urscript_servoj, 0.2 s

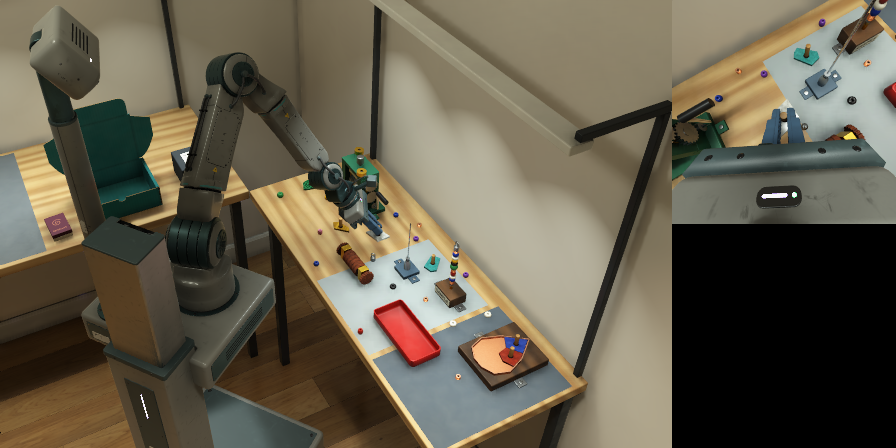R joints -15 42 -43 128 0 -8 -130, 485 -259 85, 28 -54 -80, -89 -46 0, 9. Torso joints 553. Base. Camera -909 -839 1417, 67 34 -66, 45 -89 0
servoj([-0.2679, 0.7362, -0.7537, 2.2349, -0.0034, -0.1361, -2.2686])
rq_move(235)
set_torso([0.553])
set_base([0.000, 0.000, 0.0000])

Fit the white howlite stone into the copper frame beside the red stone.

servoj([-0.0677, 0.5556, -0.6690, 2.3454, -0.1587, -0.2422, -2.4648])
rq_move(255)
set_base([0.000, 0.000, -0.0001])
